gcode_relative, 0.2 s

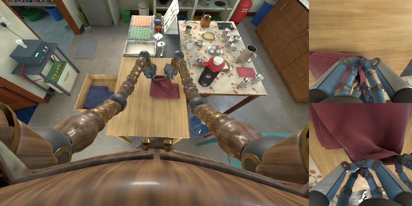R 823 -100 198, 15 17 -97, 68 69 23, 3, tips 0 -6 178, 12 1 179, 0 17 179, -11 0 179. L 816 53 198, 16 -17 -97, 71 71 -1, 3, tips 0 9 179, 10 0 179, 0 -14 180, -17 -1 178. Base. Camera 102 2 1076, 43 2 -90, 4 -100 0

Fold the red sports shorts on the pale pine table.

T1 G91 G1 X10.8 Y-0.5 Z-18.1 A0.1 B1.0 C0.2 S0.2
T2 G91 G1 X10.6 Y0.1 Z-19.5 A-0.1 B0.8 C-0.1 S0.0
